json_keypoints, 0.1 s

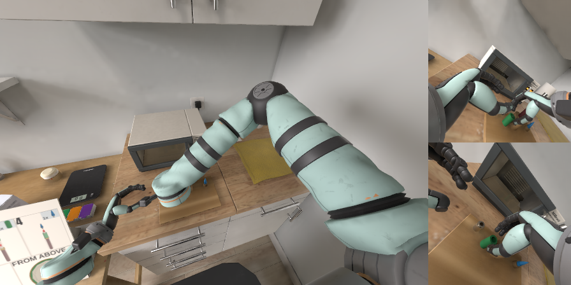R 430 10 197, 6 -1 -100, 99 -9 6, 31, tips 13 17 105, 18 61 106, 4 62 106. L 401 110 249, 26 -96 -7, -97 -26 0, 33, tips 13 -16 104, 18 -62 106, 4 -62 105. Base. Camera 114 -25 673, 71 -24 -66, -30 -95 2
{"right": {"points": [422.2, 10.5, 316.4, 404.1, 12.0, 195.1, 454.9, 7.5, 198.2], "thumb": [12.8, 17.5, 104.6], "index": [18.1, 60.9, 105.6], "middle": [3.7, 61.5, 105.6]}, "left": {"points": [370.3, 225.8, 256.4, 375.8, 103.3, 248.6, 426.9, 117.0, 248.6], "thumb": [12.7, -16.3, 104.3], "index": [17.9, -61.8, 105.6], "middle": [3.5, -61.9, 105.3]}, "base": [0.0, 0.0, 0.000]}

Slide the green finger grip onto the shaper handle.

{"right": {"points": [423.1, 10.6, 304.9, 405.2, 11.9, 183.6, 455.4, 7.6, 186.7], "thumb": [12.9, 17.1, 104.7], "index": [18.4, 60.9, 105.4], "middle": [3.7, 61.5, 105.7]}, "left": {"points": [370.1, 225.9, 256.5, 375.6, 103.4, 248.7, 426.8, 117.2, 248.7], "thumb": [12.7, -16.2, 104.3], "index": [18.0, -61.6, 105.7], "middle": [3.5, -61.6, 105.5]}}
